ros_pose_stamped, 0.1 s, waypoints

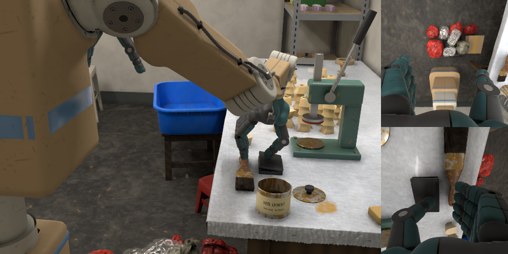R 610 -473 59, 7 20 -98, -1 98 20, 46, tips 0 -38 180, 43 34 183, 14 34 183, -14 34 183, -43 34 183. L 678 -7 289, 0 0 -100, 0 -100 0, 156, tips 0 97 180, 43 -93 183, 14 -93 183, -14 -93 183, -43 -93 183. Camera -605 -435 582, 93 13 -35, 13 -99 0
right_pose: {position: {x: 0.6101, y: -0.4731, z: 0.0592}, orientation: {x: 0.001, y: 0.994, z: 0.101, w: 0.037}}
right_gripper: {position: 0.0465}
right_thumb: {thumb_x: 0.0000, thumb_y: -0.0379, thumb_z: 0.1800}
right_index: {index_x: 0.0427, index_y: 0.0344, index_z: 0.1833}
right_middle: {middle_x: 0.0142, middle_y: 0.0344, middle_z: 0.1833}
right_ring: {ring_x: -0.0142, ring_y: 0.0344, ring_z: 0.1833}
right_little: {little_x: -0.0427, little_y: 0.0344, little_z: 0.1833}
left_pose: {position: {x: 0.6783, y: -0.0065, z: 0.2887}, orientation: {x: -1.000, y: -0.001, z: 0.001, w: 0.001}}
left_gripper: {position: 0.1564}
left_thumb: {thumb_x: 0.0000, thumb_y: 0.0966, thumb_z: 0.1802}
left_index: {index_x: 0.0427, index_y: -0.0934, index_z: 0.1834}
left_middle: {middle_x: 0.0142, middle_y: -0.0934, middle_z: 0.1834}
left_ring: {ring_x: -0.0142, ring_y: -0.0934, ring_z: 0.1834}
left_little: {little_x: -0.0427, little_y: -0.0934, little_z: 0.1834}

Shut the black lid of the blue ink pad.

right_pose: {position: {x: 0.6097, y: -0.4674, z: 0.0478}, orientation: {x: 0.001, y: 0.991, z: 0.132, w: 0.038}}
right_gripper: {position: 0.0461}
right_thumb: {thumb_x: 0.0000, thumb_y: -0.0375, thumb_z: 0.1800}
right_index: {index_x: 0.0427, index_y: 0.0345, index_z: 0.1833}
right_middle: {middle_x: 0.0142, middle_y: 0.0345, middle_z: 0.1833}
right_ring: {ring_x: -0.0142, ring_y: 0.0345, ring_z: 0.1833}
right_little: {little_x: -0.0427, little_y: 0.0345, little_z: 0.1833}
left_pose: {position: {x: 0.6783, y: -0.0067, z: 0.2886}, orientation: {x: -1.000, y: 0.000, z: 0.001, w: 0.001}}
